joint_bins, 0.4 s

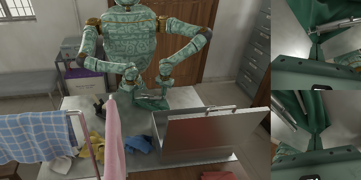R joints 80 11 -93 91 102 -100 57, 443 4 18, 0 1 -100, 82 -57 0, 2. L joints 103 45 -124 118 96 -72 60, 408 214 17, 1 0 -100, -58 -82 -1, 2. Torso joints 291. Base. Camera 1381 25 769, -81 0 -59, 3 100 -3

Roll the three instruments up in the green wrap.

130 127 118 153 127 128 178 10 128 139 125 140 121 126 113 11 128 128 128 128
